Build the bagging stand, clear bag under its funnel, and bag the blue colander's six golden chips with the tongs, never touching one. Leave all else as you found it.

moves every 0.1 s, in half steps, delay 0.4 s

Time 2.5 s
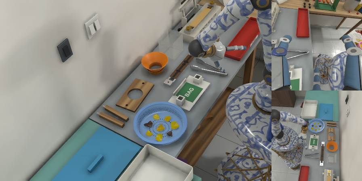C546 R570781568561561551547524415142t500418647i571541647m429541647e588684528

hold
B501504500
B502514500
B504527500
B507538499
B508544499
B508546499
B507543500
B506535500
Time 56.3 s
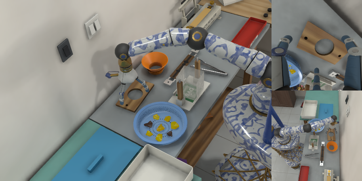C546 R454817554500600500551500586142t500420647i570541646m430540646e534743551

R500536500
R501518499
R500506500
R500502500500502500500
Ri500500501
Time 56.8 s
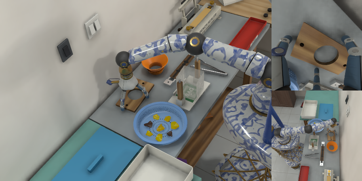C546 R453829554500600500551500586142t500420647i570541646m430540646e532750551

hold
Rt500503500i496498501m503498501
Rt500505500m505497501
Rt500505500i496498500
Rt500504500i496497500m505497500
Rt500503500i496497500m505497500
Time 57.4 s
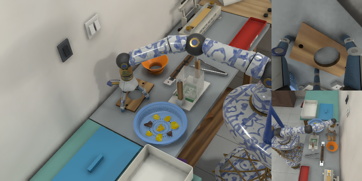C546 R453829554500600500551500586142t500421647i569540647m431540646e532750550

R500502500t500503500i495497500m505497500
Rt500503500i495497500m506496500
Rt500503501i494497501m506496501
Rt500503500i494497501m507496501
Rt500503500i494497501m502499501
Rt500502500
Rt500501501m506496502
Rt500508502i487492503m516491503
Rt500516502i477487502m525486502
R500500500t500518502i474485502m528484501
R500478500m527485501
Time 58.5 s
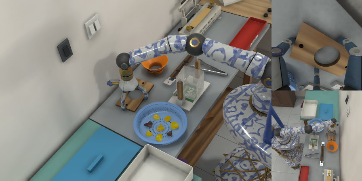C546 R453829554500600501552499586127t500429647i562536646m438536646e532750550

R501450499
R512416492i474489501m526488501
R521396484
R529384479e531418501
R535380476e538414497
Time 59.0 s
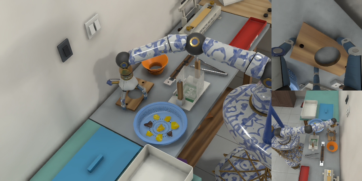C546 R453824554500600500552500586120t500432648i560532647m440533647e533747551

R539378472
R539380472
R539380472
R543384476
R560392486i473490501m527489501
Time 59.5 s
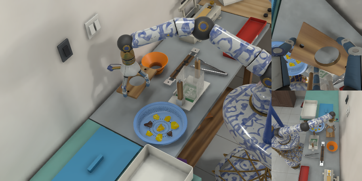C546 R461795549499600500552500586120t500432648i560533647m440533647e542726551

R579406498
R600432514499504499500
R612458527
R619478538500506497500
R620488542500506497500e613452502
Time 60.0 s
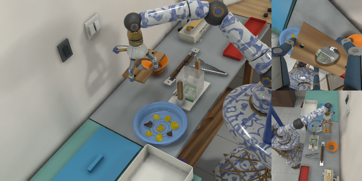C546 R475766544499600500552500586120t500432648i560533647m440533647e556708550

R620494545500506497500e614468509
R620498545499506499500e614484520
R614516542m528490501e608502532
R604538540500504497500e597510525
R574566527500504497500e563512518
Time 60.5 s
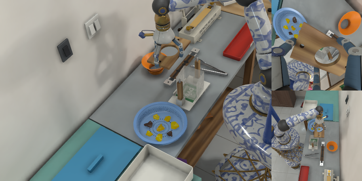C546 R505760554499600501556500583120t500432648i560533647m440533647e587694552

R543582515e528512518
R518572508e505510517
R506550503
R501530499i472490501
R500518500
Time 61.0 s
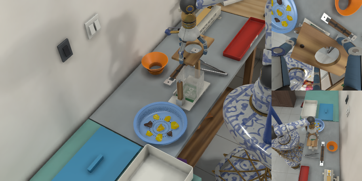C546 R528773562500600501559500581120t500433648i560534647m440534647e608695558

hold
hold
hold
hold
R489500485
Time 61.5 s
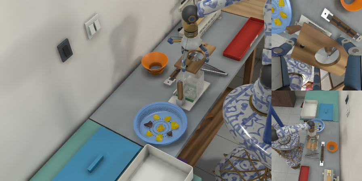C546 R529782562500600500559500581120t500433648i560534647m440534647e607697561

R476502468
R467502452
R463504447t500514501i472491501m528490501
R471508456
R480512472
R491508487
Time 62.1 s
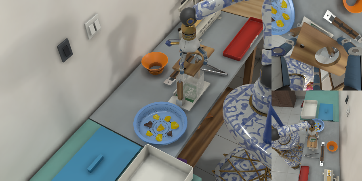C546 R524782556500600500559499581120t500433648i560534647m440534647e602696560

hold
hold
hold
R500502500
R500506500t500512501m529491501
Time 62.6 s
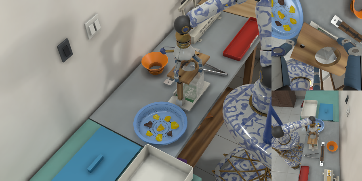C546 R520784550500600501559499581120t500433648i560535647m440534647e596696559

R501510499
R501510499
R500510500
R500510500
R500510500
R500510500
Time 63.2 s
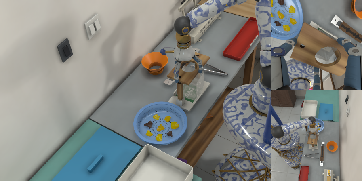C546 R520786549500600500559500581120t500433648i560535647m440535647e596697560

R500510500
R501510501
R501510501
R500510500
R500508500
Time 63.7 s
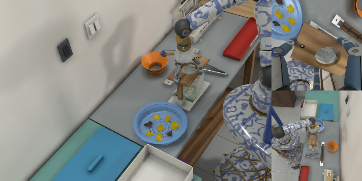C546 R520789549500600500559500581120t500433648i560535647m440535647e595697560

R500498500
Rt500511501i471491501
hold
hold
hold
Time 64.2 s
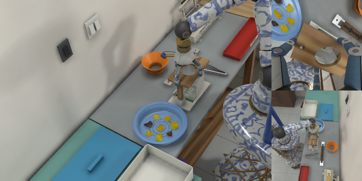C546 R520791549500600501559499581120t500433648i560535647m440535647e594698561

hold
Rt500506501i484495502m516495502
R501500501499502499500t500501500i498500500m502500500
Rt500499500i501500500m499500500
R500500500500500500500t500498500i501501500m499501500
Rt500498500i501501500m499501500
Rt500498500i501501500m498501500
Rt500493500i506504501m495503501
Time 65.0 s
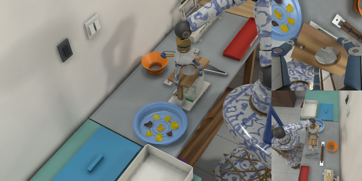C546 R520791550501600500559500581123t500432648i561535647m439535646e594698561

Rt500493499i505503500m495503500
Rt500494499m497502500
hold
hold
hold
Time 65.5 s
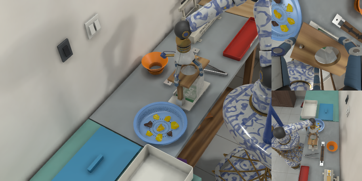C546 R520791550500600500559500581135t500426648i567538647m434538647e594698561

R500492500
R500478500
R500462500
R500450500
R500448500
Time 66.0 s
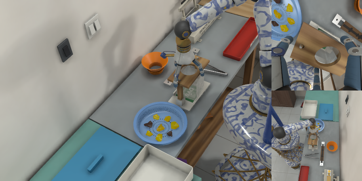C546 R520790550500600500559500581140t500422647i568539647m432539647e594698561

R501458501
R500472500
R500486500
hold
hold
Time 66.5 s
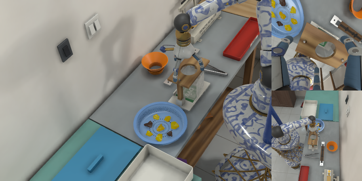C546 R520779549500600500559500581140t500422647i568539647m432539647e598695558

hold
R505488520500498511500t500506500i495497500m504498500
R509474546499494525500t500511500i491495500m509495500
R517460574498492540500t500512500i490494500m510494500
R519450591496490549500t500508500i490494500m510494500
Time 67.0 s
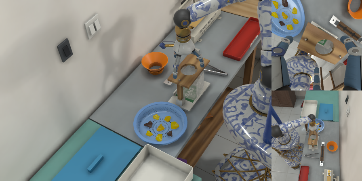C546 R520777550500600500559500581140t500422647i568539647m432539647e598695557

R521442603499488555500t500505500i490494500m510494500
R522444607502488558500t500504500i490494500m510494500
R518454611502490561500t500505500i490494500m510494500
R511474612502492558500t500507500i490494500m510494500e592614544
R494520600502494547500t500508500i490494500m510494500e552608545
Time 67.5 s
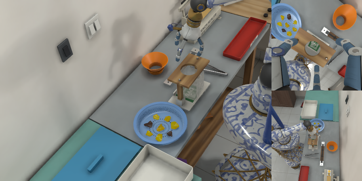C546 R523766569465593497548521585109t500436647i554531647m446531647e626703564

R478568580501496531500t500509500i489494500m510494500e518596546
R465600554501498516500t500509500i489494500m510494500
R460612537t500508500i489494500m511494500
R459616527t500510500i489494500m511494500
R461616525t500512500i495497500m505497500
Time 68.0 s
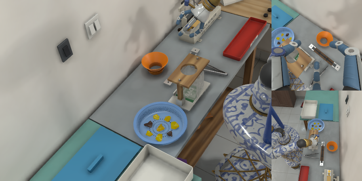C546 R522765595428569494528538588079t500446647i539522647m461522647e645731576

R465610524t500512500i495497500m505497500
R469596520t500513500
R475574515t500502499i495497499m505497499
R483550508t500507498i489494496m511494496
R490530504t500501500i499500500m501500500
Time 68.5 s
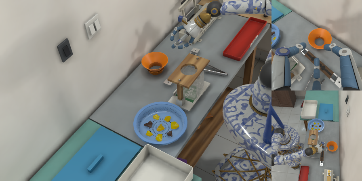C546 R512794604426567493527538588050t500463647i527515647m473516647e637745586

R494516503t500508499i495497498m506497498
R497506503t500500501i506503502m495503502
R500502500t500501500
Rt500499501
hold
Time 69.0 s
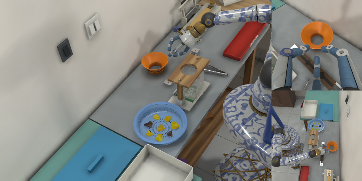C546 R508807606426567494527538588034t500471646i520512645m480512645e632752589

R497502500501500501500
R490514498
R482526495
R475534493
R473538495501500501500
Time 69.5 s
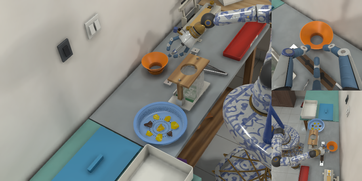C546 R508807606426567494527538589039t500472647i524514647m476514647e632752589

R476534498
R480526499
R489514500
hold
hold
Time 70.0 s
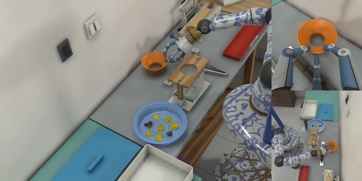C546 R502816605426566494527537589040t500472647i524514647m476514647e626755591

hold
Rt500503500i497499500m503498500
Rt500505500i496498500m504497500
Rt500505500i495498500m505497500
Rt500505500i496497500m505497500
Rt500505500i496497500m505497500
Rt500505500i496497500m505497500
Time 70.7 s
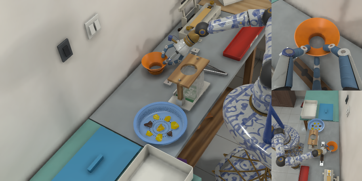C546 R500818605425566495527537589037t500474647i523513647m477513647e624756592

Rt500506500i495498500m505497500
Rt500506500i495498500m505497500
Rt500506500i495497500m505497500
Rt500506500i495497500m505497500
Rt500506500i495497500m505497500
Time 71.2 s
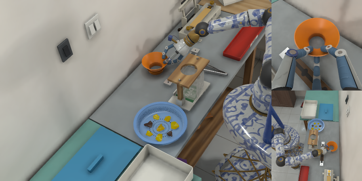C546 R500818605425566495527537589021t500481647i517510647m484509647e624756592

Rt500506499i495497499m501499499
Rt500506499i494497499
Rt500505499i494497499
Ri495498500
Rt500503498i496498497m505497497
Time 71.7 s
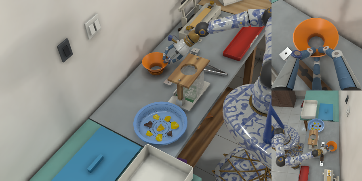C546 R500818605425566495527537589007t500490647i511506647m489506648e624756592

Rt500508495i490495493m512493494
Rt500512493i485491489m517490490
R500496500t500513493i484491489m518490489
R500480500t500512493
R500460500
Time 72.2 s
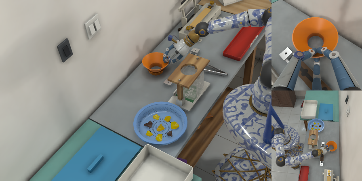C546 R500818605425566495527537589003t500494647i508504647m488507647e624756592

R500440500
R500428500
R500436500
R500454500
R500476500
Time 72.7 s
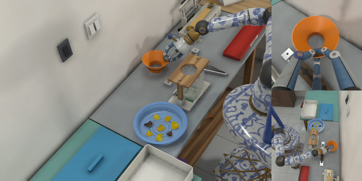C546 R500812605426567495527537589000t500495646i507504646m490506646e625752591

hold
hold
hold
B499499500
B497495500
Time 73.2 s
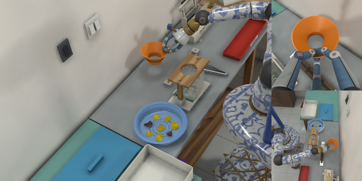C546 R500800605426567495527537589000t500495646i507504646m490506646e626747590

B494489500
B491482500
B488477500
B485472500
B483467500
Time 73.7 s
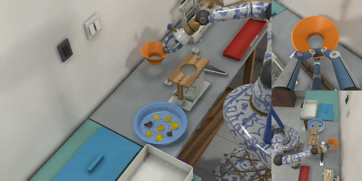C546 R502800605426567495527537589000t500495646i507504646m490506646e628748591

B481463500
B479460499
B477458499
B477456500
B476455500
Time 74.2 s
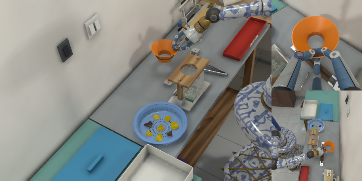C546 R518800609426567495527537589000t500495646i507504646m490506646e645748594

B476455500
B477456500
B478458500
B479460500
B480463500
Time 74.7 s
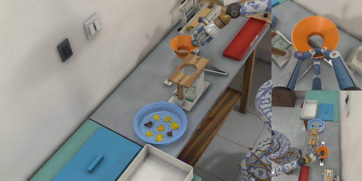C546 R544800614426567495527537589000t500495646i507504646m490506646e672748599

B482467500
B485472499
B488477499
B491483500
B494488500
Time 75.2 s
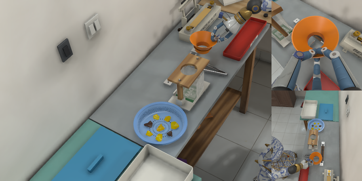C546 R568800618425566495527537589000t500495646i507504646m490506646e694748603

hold
hold
hold
hold
hold
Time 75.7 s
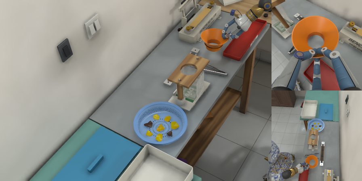C546 R579800620425566495527537589000t500495646i507504646m490506646e704748605

R513482491
R529460479
R545436467
R551422455
R545414442500502500500
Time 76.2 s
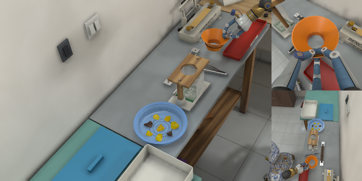C546 R579800620426567495527537589000t500495646i507504646m490506646e705747604

R527414429500504500500
R488426416499508499500
R452444409499512499500
R426462408499514499500e419376447
R416472409499514501500e398374431
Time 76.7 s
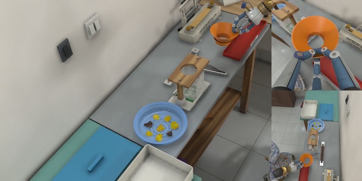C546 R590781609425566497529537588000t500495646i507504646m490506646e717732595

R413474411499514501500e388380413
R412476413499514501500
R413476414500514500500
R413476414500514500500
R413474414501516501500
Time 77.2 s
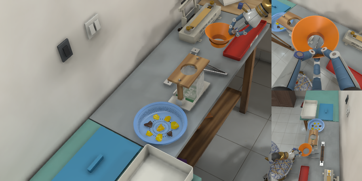C546 R574769586426567505540537584000t500495646i507504646m490506646e695700578

R414476416500516503500
R423490424500514503500
R437510441501512501500
R462528464
R484534485
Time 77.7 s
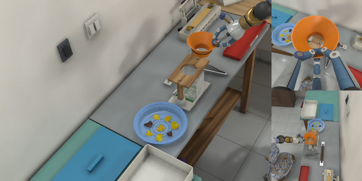C546 R551763564428567515551537578000t500495646i507504646m490506646e668686553

R496528498
R500518500
hold
R501502501
hold
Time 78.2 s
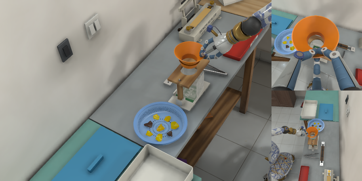C546 R540768553428567520556537574000t500495646i507504646m490506646e656688550

hold
R494498505499502490500
R491496508497502476500
R488500511494500467500
R490506509493498466500
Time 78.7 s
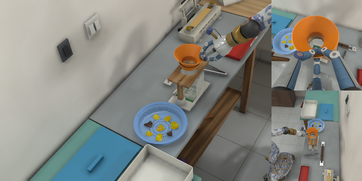C546 R540770553428567520556537575000t500495646i507504646m490506646e655688550

R494516505495498480500
R499526499500498497500
R504524499502500509500
R504516499505500514500
R506512500506500516500
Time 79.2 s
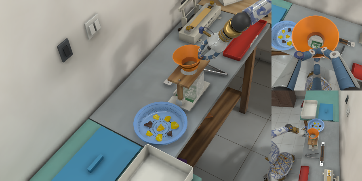C546 R538771555446582518563526573000t500495646i507504646m490506646e648696560

R506514497504500516500
R504516499504500516500
R506520500504500513500
R506524497
R503526497
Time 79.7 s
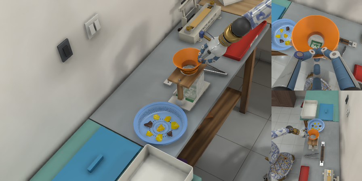C546 R539776555438576520560529574000t500495646i507504646m490506646e650693555

R500518500
hold
hold
hold
Rt500511494m516490490
